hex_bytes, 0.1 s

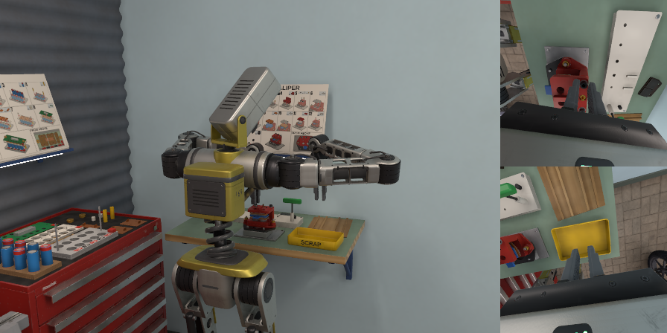R 257 470 1742, 5 99 13, 93 0 -37, 17. L 14 525 1899, 0 100 0, 55 0 84, 17. Base. Camera 651, 0 20 98, 100 1 0

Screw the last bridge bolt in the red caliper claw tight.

800800800800800800D98800800800803807563D98800800800
